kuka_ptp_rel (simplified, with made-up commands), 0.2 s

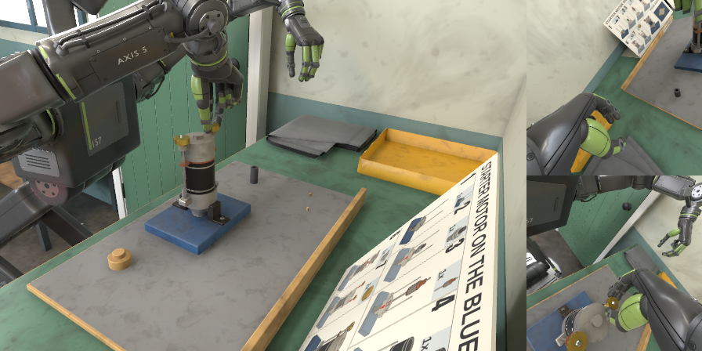R joints 119 43 -89 84 138 -88 -47, 432 -141 205, 0 0 -100, -13 99 0, 17, tips 15 33 123, 23 64 124, 6 66 125, -10 40 62, -21 40 56. L joints -41 138 62 77 129 -69 -10, 529 210 239, 0 0 -100, -76 65 0, 33, tips 15 -23 125, 24 -70 125, 6 -71 125, -10 -40 66, -22 -39 59. Torso joints 255. Base. Camera 678 -728 427, -21 87 -46, 96 26 5

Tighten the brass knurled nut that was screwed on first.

R: PTP_REL {A1 5.32, A2 4.30, A3 -4.55, A4 8.41, A5 -5.79, A6 9.72, A7 17.90}
R: GRIP(1.4)
R: SET_thumb({thumb_x 0.6, thumb_y 1.6, thumb_z -0.2})
R: SET_middle({middle_x -0.6, middle_y -2.2, middle_z -0.7})
R: SET_ring({ring_x 0.1, ring_y 0.0, ring_z -1.7})
R: SET_little({little_x -0.5, little_y -0.7, little_z -1.0})
L: PTP_REL {A1 -0.08, A2 0.08, A3 0.01, A4 -0.14, A5 0.02, A6 -0.01, A7 -0.05}
L: GRIP(32.3)
